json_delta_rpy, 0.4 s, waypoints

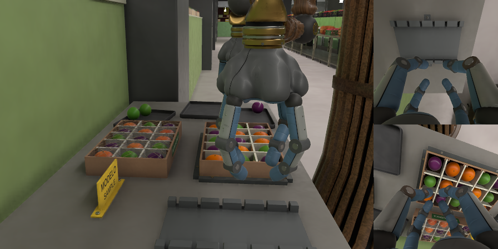R 436 -10 971, 0 1 -100, 77 64 1, 27, tips 0 -23 179, 24 0 178, 0 23 179, -23 0 178. L 640 503 980, 0 0 -100, -92 -40 0, 55, tips 0 37 179, 37 0 179, 0 -37 178, -37 0 179. Camera 891 965 1195, -27 -92 -28, -96 28 0

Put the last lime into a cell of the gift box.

{"right": {"position": {"x": -38.5, "y": -94.4, "z": 14.8}, "rotation": {"roll": -0.8, "pitch": 0.3, "yaw": -0.1}, "grip": 0.18, "thumb": {"thumb_x": 0.0, "thumb_y": -4.2, "thumb_z": 0.0}, "index": {"index_x": 3.2, "index_y": 0.0, "index_z": 0.0}, "middle": {"middle_x": 0.0, "middle_y": 4.0, "middle_z": 0.0}, "ring": {"ring_x": -4.0, "ring_y": 0.0, "ring_z": 0.0}}, "left": {"position": {"x": 0.0, "y": 0.1, "z": -0.1}, "rotation": {"roll": 0.1, "pitch": 0.0, "yaw": 0.0}, "thumb": {"thumb_x": 0.0, "thumb_y": 0.1, "thumb_z": 0.0}, "index": {"index_x": -0.5, "index_y": 0.0, "index_z": 0.0}, "middle": {"middle_x": 0.0, "middle_y": -0.1, "middle_z": -0.1}, "ring": {"ring_x": -0.1, "ring_y": 0.0, "ring_z": 0.0}}}
